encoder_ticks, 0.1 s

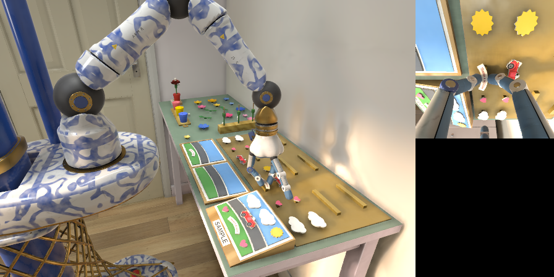R joints -10 46 -29 104 23 34 1, 517 -129 29, 1 -14 -99, 87 -49 8, 77, tips 0 -14 147, 12 7 147, -97 56 127. Torso joints 527. Base. Camera 191 -660 470, 25 86 -44, 96 -29 -3
1931,2574,1720,3228,2308,2435,2055,77,0,-14,147,12,7,147,-97,56,127,527,0,0,2048

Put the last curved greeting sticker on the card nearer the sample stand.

1925,2561,1717,3244,2304,2432,2054,77,0,-13,146,12,6,147,-97,56,127,527,0,0,2048
